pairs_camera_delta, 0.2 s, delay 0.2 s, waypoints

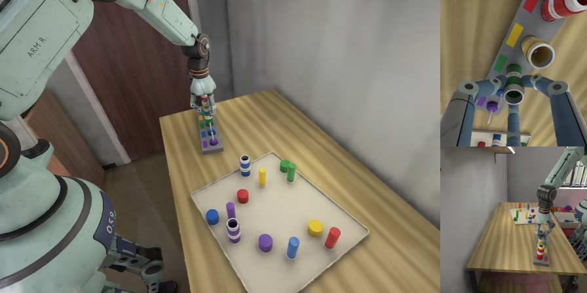R -52 -142 880, 11 75 65, 98 -17 2, 25, tips 0 -20 146, 17 11 146, -18 11 146. Base. Camera 551, -11 -75 -66

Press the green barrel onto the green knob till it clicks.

position x=+1 y=+6 z=+5 grip=+3 thumb thumb_x=+0 thumb_y=-2 thumb_z=+0 index index_x=+2 index_y=+1 index_z=+0 middle middle_x=-2 middle_y=+2 middle_z=+0 | base forward=+0 left=+0 turn_left=+0.0
